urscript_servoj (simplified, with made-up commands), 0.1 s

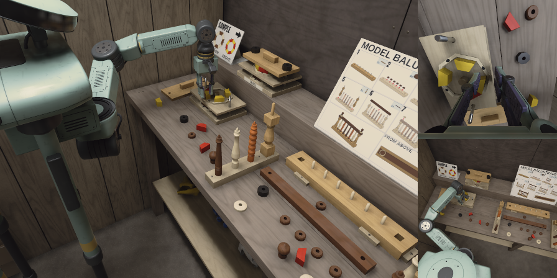R joints -71 106 79 93 73 99 75, 707 194 106, 0 0 -100, -99 17 0, 29. Torso joints 618. Base. Camera 113 -821 763, 41 68 -61, 86 -51 0
servoj([-1.2341, 1.8514, 1.3850, 1.6203, 1.2779, 1.7343, 1.3071])
rq_move(193)
set_torso([0.618])
set_base([0.000, 0.000, 0.0000])

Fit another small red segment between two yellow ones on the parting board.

servoj([-1.2810, 1.8703, 1.3872, 1.7894, 1.2341, 1.6761, 0.9100])
rq_move(180)
set_base([0.000, 0.000, 0.0001])
